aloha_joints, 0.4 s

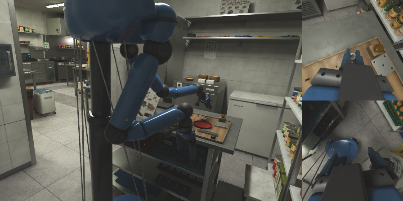R joints 0 -31 140 0 -100 -4, 270 -216 918, 15 0 -99, 8 -100 1, 94. L joints 3 37 60 -2 -56 3, 798 254 970, 67 6 -74, 9 -100 0, 17. Torso joints 735. Base. Camera -198 -856 1383, 37 89 -26, 93 -37 5
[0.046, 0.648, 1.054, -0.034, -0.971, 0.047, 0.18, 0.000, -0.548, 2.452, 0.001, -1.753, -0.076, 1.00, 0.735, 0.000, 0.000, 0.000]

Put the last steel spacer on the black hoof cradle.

[0.047, 0.647, 1.054, -0.032, -0.965, 0.047, 0.00, -0.001, -0.547, 2.450, 0.001, -1.753, -0.076, 1.00, 0.735, -0.046, 0.042, -0.108]
